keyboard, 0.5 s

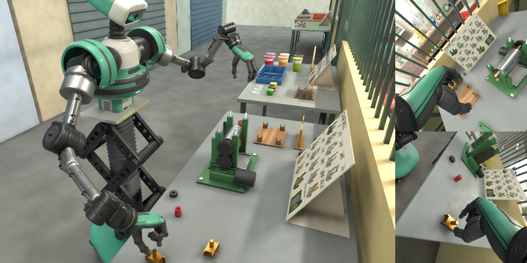R -125 651 595, 24 96 -17, 58 0 81, 14, tips 15 26 124, 15 67 125, 6 44 75, -10 40 66, -21 39 59. L 197 370 1292, 0 100 -1, -76 0 66, 62, tips 15 -8 124, 21 -85 126, 4 -86 125, -13 -86 121, -27 -88 109. Base. Camera 706, 0 44 90, 100 1 0

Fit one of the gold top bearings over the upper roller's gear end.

R> f14 s1 x2 thumb 0 2 0 index 0 -3 0 L> x1
